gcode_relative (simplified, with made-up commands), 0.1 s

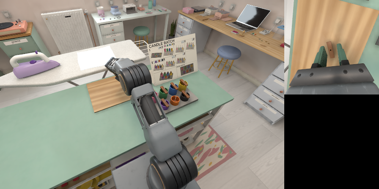R 675 -72 83, 18 -43 -88, -91 -41 2, 31. Base. Head -26 48. Camera 11 132 687, 60 -29 -74, -44 -90 0

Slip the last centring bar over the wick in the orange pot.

G91 G1 X1.8 Y0.9 Z-5.0 A0.0 B-0.1 C0.9 S31.5
